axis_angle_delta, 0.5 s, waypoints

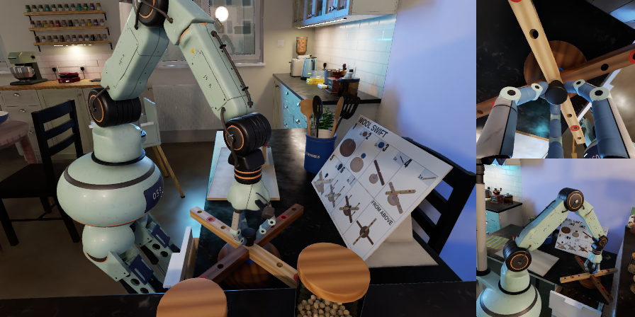R 412 -266 104, 0 0 -100, -100 -1 0, 30, tips 0 -22 146, 20 12 146, -20 11 146. Base. Camera 462 -783 527, -12 91 -40, 99 12 -3

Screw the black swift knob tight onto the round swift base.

position: 0.0 -0.1 0.1; rotation: -0.02 -0.01 1.00 22.2; gripper: 4.8; thumb: 0.0 -1.1 0.0; index: 0.9 0.5 0.0; middle: -0.9 0.6 0.0
base: 0.0 -0.1 0.0
